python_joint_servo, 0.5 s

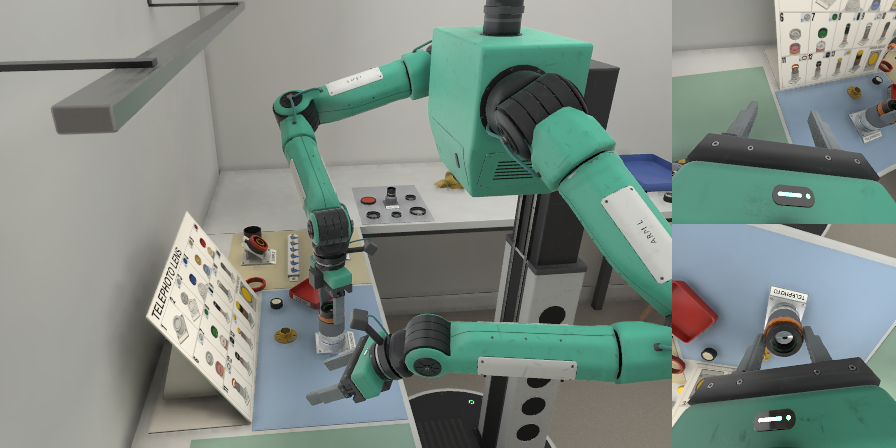R joints 76 0 -115 96 -108 68 -100, 408 103 94, 0 0 -100, -37 93 0, 57. L joints -34 47 8 122 -125 30 -14, 444 376 149, 74 -35 -57, -42 -91 0, 75. Torso joints 817. Base. Camera 482 1045 776, -8 -89 -44, -99 10 -1
right.servo_j([1.327, 0.009, -2.001, 1.669, -1.879, 1.181, -1.747])
right.gripper.move(0.057)
left.servo_j([-0.599, 0.828, 0.147, 2.129, -2.176, 0.522, -0.251])
left.gripper.move(0.075)
torso.move(0.817)
base.move(0.000, 0.000, 0.000)

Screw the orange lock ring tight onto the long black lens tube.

right.servo_j([1.224, 0.048, -1.892, 1.667, -1.963, 1.289, -0.737])
right.gripper.move(0.047)
left.servo_j([-0.599, 0.828, 0.146, 2.129, -2.176, 0.521, -0.251])
